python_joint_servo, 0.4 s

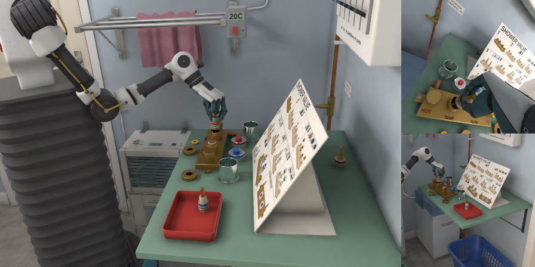R joints 20 -4 91 -31 -85 46, 517 -283 112, 0 0 -100, 64 -76 0, 12, tips 15 34 124, 24 58 125, 6 62 125, -10 40 61, -21 40 55. Torso joints 449. Base. Camera 12 -1317 592, 36 83 -43, 90 -42 -7
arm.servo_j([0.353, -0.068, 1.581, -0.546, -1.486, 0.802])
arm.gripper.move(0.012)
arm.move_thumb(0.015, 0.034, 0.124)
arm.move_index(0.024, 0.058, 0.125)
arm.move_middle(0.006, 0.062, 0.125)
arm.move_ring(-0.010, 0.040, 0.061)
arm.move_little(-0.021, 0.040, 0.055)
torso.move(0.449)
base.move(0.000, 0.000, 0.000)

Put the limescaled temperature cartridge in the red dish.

arm.servo_j([0.315, 0.125, 1.824, -0.355, -1.684, 0.736])
arm.gripper.move(0.000)
arm.move_thumb(0.017, 0.054, 0.117)
arm.move_index(0.022, 0.047, 0.121)
arm.move_middle(0.006, 0.052, 0.121)
arm.move_ring(-0.010, 0.041, 0.057)
arm.move_little(-0.021, 0.041, 0.053)
base.move(0.000, 0.000, -0.001)
